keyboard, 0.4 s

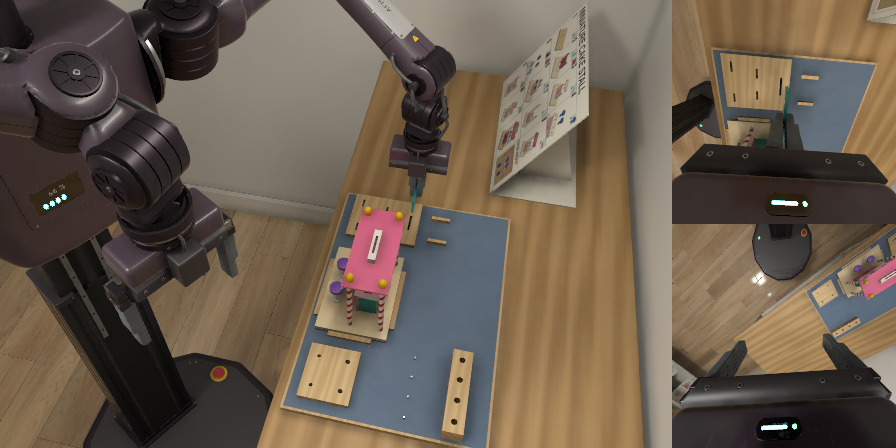R -176 594 403, 0 100 0, 70 0 72, 110. L 142 962 906, 0 100 0, 97 0 -24, 3. Base. Camera 1114, -2 76 65, 100 2 0

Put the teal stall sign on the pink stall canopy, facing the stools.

L> a5 r59 s73 x3
